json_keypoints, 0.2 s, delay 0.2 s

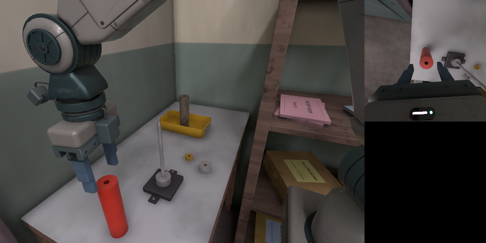R 515 151 181, 0 -1 -100, 26 -96 1, 62. Camera 255 323 424, 41 -79 -46, -89 -45 -1
{"arm": {"points": [515.1, 151.9, 301.1, 504.6, 190.4, 180.8, 526.1, 111.7, 181.4]}}

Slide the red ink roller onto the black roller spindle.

{"arm": {"points": [515.5, 150.7, 292.7, 505.0, 189.3, 172.4, 526.8, 110.6, 173.0]}}
